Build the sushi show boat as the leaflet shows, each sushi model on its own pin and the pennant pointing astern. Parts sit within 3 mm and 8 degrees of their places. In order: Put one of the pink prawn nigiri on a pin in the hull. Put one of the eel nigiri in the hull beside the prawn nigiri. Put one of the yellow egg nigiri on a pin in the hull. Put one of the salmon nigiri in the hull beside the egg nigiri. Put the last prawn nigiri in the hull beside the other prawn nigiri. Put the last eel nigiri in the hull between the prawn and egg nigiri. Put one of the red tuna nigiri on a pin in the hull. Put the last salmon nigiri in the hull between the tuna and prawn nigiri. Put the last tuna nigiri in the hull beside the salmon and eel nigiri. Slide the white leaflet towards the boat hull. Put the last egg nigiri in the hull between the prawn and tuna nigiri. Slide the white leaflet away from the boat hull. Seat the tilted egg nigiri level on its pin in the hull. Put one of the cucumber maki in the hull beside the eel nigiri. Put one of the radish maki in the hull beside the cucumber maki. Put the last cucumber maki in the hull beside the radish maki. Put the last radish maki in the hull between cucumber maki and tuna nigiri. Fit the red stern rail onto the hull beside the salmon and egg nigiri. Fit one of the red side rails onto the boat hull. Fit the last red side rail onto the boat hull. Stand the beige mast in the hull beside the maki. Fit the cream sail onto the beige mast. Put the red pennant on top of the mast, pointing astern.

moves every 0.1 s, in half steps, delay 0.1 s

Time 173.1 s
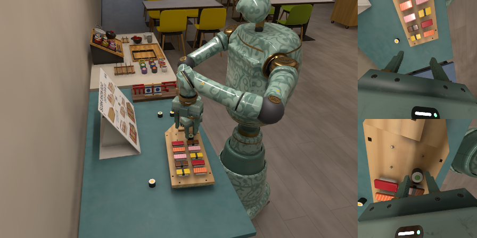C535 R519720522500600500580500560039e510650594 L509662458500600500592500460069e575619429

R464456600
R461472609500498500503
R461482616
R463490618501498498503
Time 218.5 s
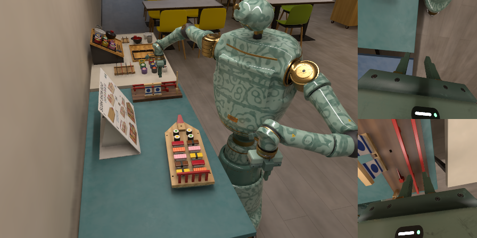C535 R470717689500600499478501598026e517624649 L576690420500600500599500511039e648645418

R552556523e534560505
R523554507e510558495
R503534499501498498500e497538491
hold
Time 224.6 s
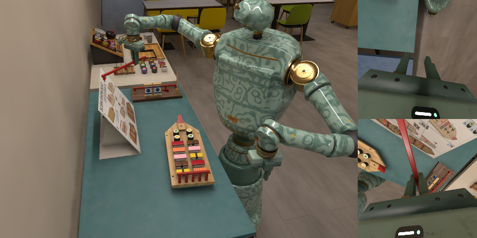C535 R442652587499600501415499552009e493609635 L576690420500600500599500511039e648645418

R525510376498472499500
R529518377498474499500
R532528380500474500500
R535534383500474500500
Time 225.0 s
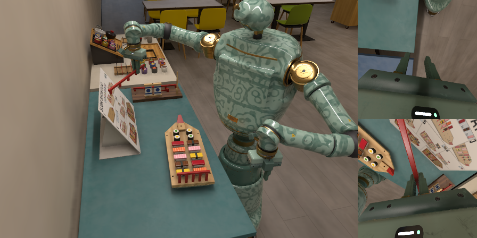C535 R448655561500600500406500534009e480619621 L576690420500600500599500511039e648645418

R540542387498476499500
R544550394498476499500
R550562402500476500500
R552570409500478500500
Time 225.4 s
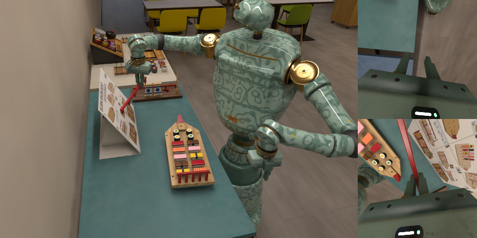C535 R456664537499600500401499516009e471629605 L576690420500600500599500511039e648645418

R554580421498480499500
R558588430498480499500
R560594442500480500500
R560600450500482500500
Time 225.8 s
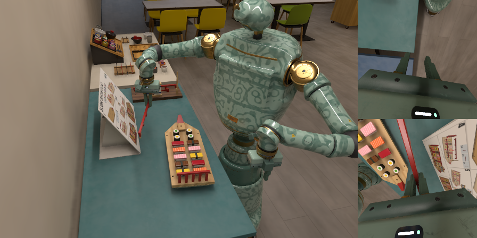C535 R467679523500600500400500503009e470637595 L576690420500600500599500511039e648645418

R560604464498484499500e510544469
R560608475498486499500e513542479
R559606485497488501500e514538483
R554602494500490500500e515538486
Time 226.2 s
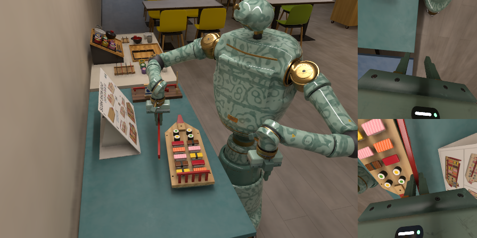C535 R481703513500600500401500490009e472650585 L576690420500600500599500511039e648645418

R540582500500494500500
R525556502
R510528503e504506499
hold
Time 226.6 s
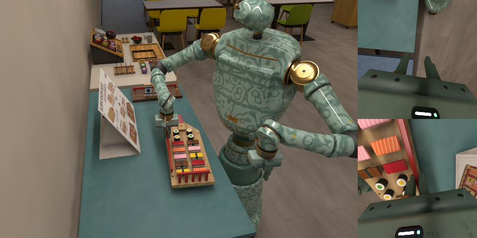C535 R489719512500600500401500486009e475655584 L576690420500600500599500511039e648645418

hold
hold
R502500501
R503504499
R503506497498500499500
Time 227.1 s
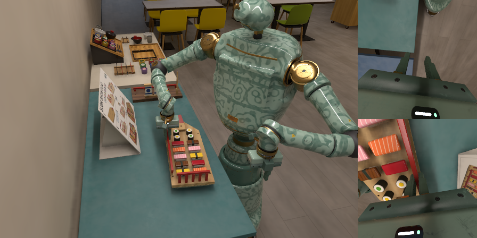C535 R489719513500600500401500486009e475655584 L576690420500600500599500511039e648645418

R503508499
R502508501
R499510502
R500508500
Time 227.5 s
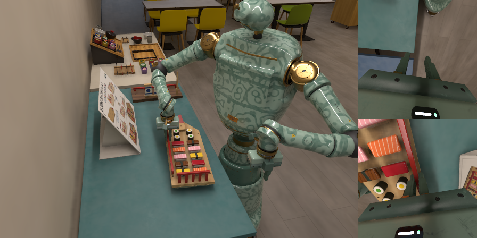C535 R490721512500600499401500487009e475655584 L576690420500600500599500511039e648645418

R500508500
R502508501
R501510503
R499510502
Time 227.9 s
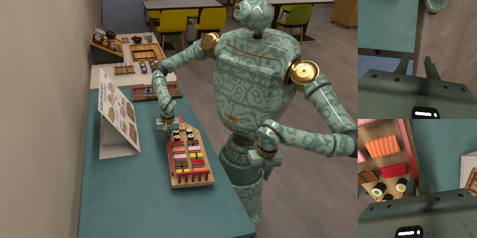C535 R490723512500600499401500486009e476656584 L576690420500600500599500511039e648645418

R500510500
R500506500
hold
hold
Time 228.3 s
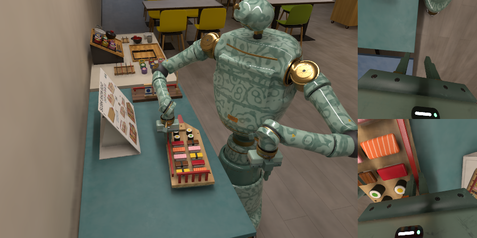C535 R490725512500600499401500486009e476657584 L576690420500600500599500511039e648645418

R500500500499500502511
hold
hold
hold
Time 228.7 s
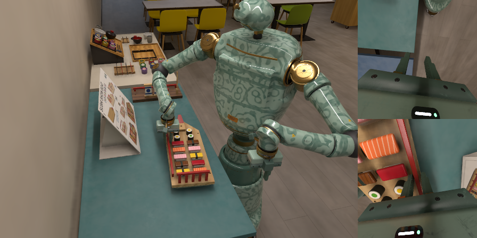C535 R489725512500600499401499486020e476657584 L576690420500600500599500511039e648645418

R502494501
R502476501
R497456503
R485434522501508498500
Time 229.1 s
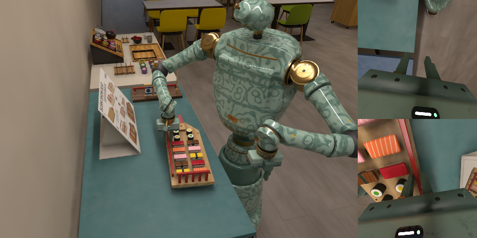C535 R489721512499600499401499486020e475655584 L576690420500600500599500511039e648645418

R470424543501518498500
R452432565500526500500
R443448581502532501503
R436462591502538501500
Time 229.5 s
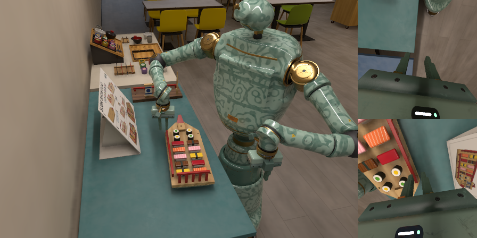C535 R482708522500600499400500500022e473647593 L576690420500600500599500511039e648645418

R432470594500544500500
R432478594500546500500
R432482594502546501503
R432488594502548501500
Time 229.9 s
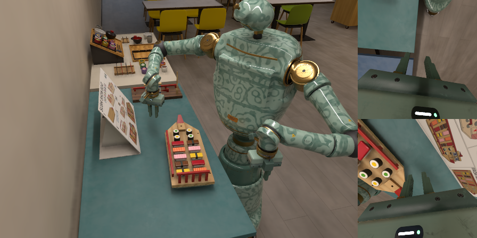C535 R468703542500600499405500531026e476636612 L576690420500600500599500511039e648645418

R432492594502546501500
R432496594501544503500
R431500593499540502500
R436510591500534500500
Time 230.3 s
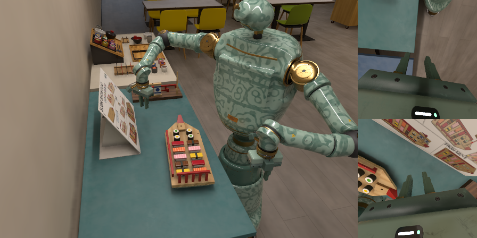C535 R453702561500600500421500561026e482624623 L576690420500600500599500511039e648645418

R439516586502528501500
R455524563501518503500
R474526536499510502500
R488518517
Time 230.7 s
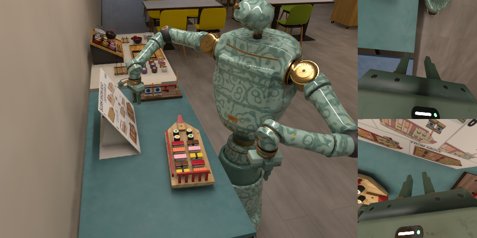C535 R441707577500600500433500574026e484620627 L576690420500600500599500511039e648645418

hold
hold
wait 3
R501500498
hold
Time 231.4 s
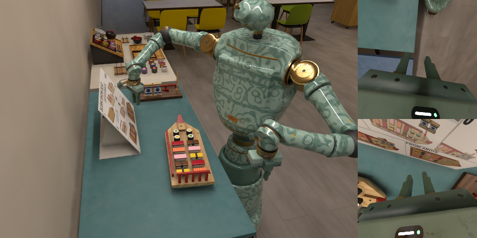C535 R441708578500600500433500575026e484620627 L576690420500600500599500511039e648645418

hold
hold
R502494501 L500494500e499490497
R500482500e502486501 L502482501e504466495
R500464500e502474501 L502464501e506442495
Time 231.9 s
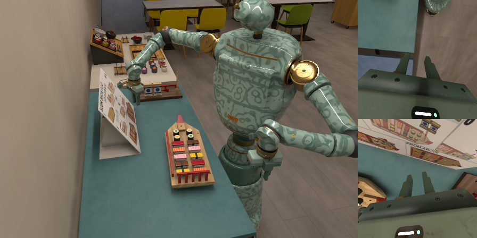C535 R441708577500600500433500575026e484620627 L576690420500600500599500511039e648645418

R502452501e503464503 L502450501e503432497
R502444501e505458504 L500444500e501430496
R500450500e503462503 L500450500e503438499
R500456500e504466501 L500456500e502446501
